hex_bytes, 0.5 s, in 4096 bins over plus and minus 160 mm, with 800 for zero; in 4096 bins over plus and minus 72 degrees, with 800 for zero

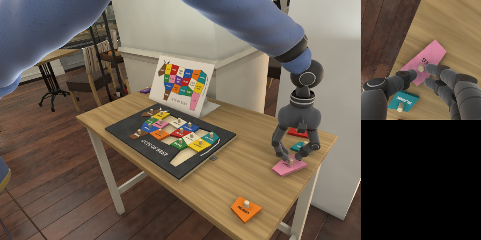R 312 482 568, 0 100 0, -92 0 39, 15, tips 0 -19 177, 15 18 178, -15 18 178. Base. Camera 529, -5 49 87, 100 10 0

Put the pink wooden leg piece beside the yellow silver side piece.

8037FF872800800800FD680083C8018007CF803800796802800800800
